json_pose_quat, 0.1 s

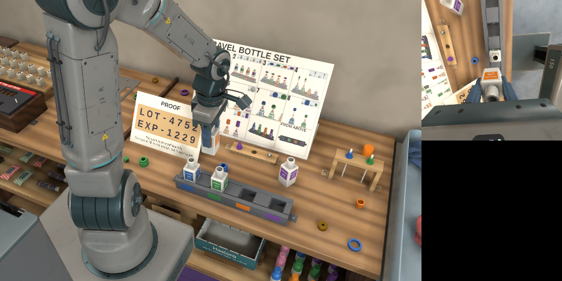R 379 -72 198, 1 0 -100, -100 -3 -1, 37. Base. Camera -251 -364 832, 66 31 -68, 42 -91 0
{"arm": {"position": [0.379, -0.072, 0.198], "rotation": [0.006, -0.717, 0.697, -0.003], "gripper": 0.037}, "base": [0.000, 0.000, 0.000]}

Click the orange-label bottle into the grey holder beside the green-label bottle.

{"arm": {"position": [0.373, -0.138, 0.183], "rotation": [0.003, -0.717, 0.697, -0.005], "gripper": 0.031}}
